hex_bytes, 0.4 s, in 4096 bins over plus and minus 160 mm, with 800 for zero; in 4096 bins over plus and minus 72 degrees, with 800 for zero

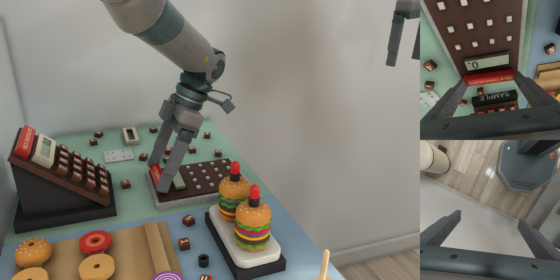R 573 261 1114, 0 100 0, -81 0 -58, 128. L -114 420 718, -39 91 -16, 30 -4 -95, 105. Base. Camera 460, 0 43 90, 100 0 0

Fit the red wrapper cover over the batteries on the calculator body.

80080080080080080000085182B8128227847E9413800800800
